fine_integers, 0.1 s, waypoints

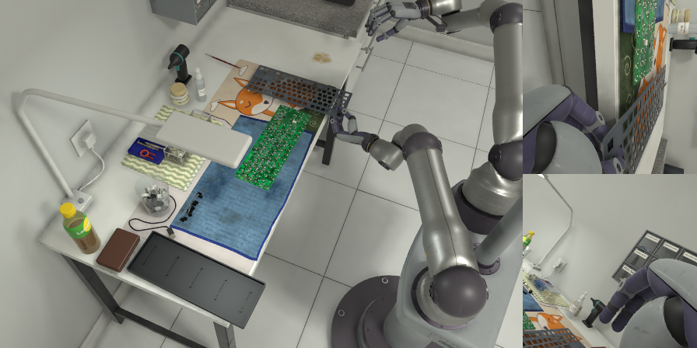R 535 -517 203, 49 46 -74, 54 51 67, 33, tips 16 26 137, 25 76 137, 6 76 138, -14 78 134. L 541 -332 7, 66 -69 31, -67 -34 66, 0, tips 20 -48 133, 23 -63 137, 5 -49 132, -12 -57 134. Camera 177 759 1193, 31 -49 -81, -85 -53 0
53525,-51713,20254,10586,24721,9457,3300,1631,2647,13657,2468,7572,13750,550,7623,13751,-1415,7754,13404,54111,-33153,747,13784,-242,13391,0,2046,-4779,13317,2345,-6259,13727,550,-4861,13184,-1228,-5683,13407

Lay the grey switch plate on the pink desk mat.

53535,-51682,20286,10584,24721,9457,3323,1663,2618,13691,2481,7627,13820,550,7715,13803,-1406,7752,13408,54167,-33060,552,13703,-345,13481,0,1032,-6897,12208,2144,-4060,12644,550,-4156,12698,-1231,-5724,13408
